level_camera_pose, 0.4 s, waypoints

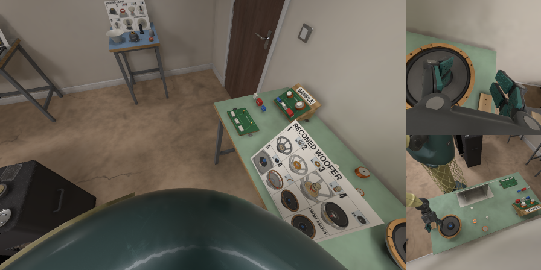R 787 623 -61, 62 78 13, 20 0 -98, 88. Base. Camera 807, 0 80 60, 100 0 0
R697656235562578513520500402088 B500500500

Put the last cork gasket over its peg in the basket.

R690645250562578513521500402112
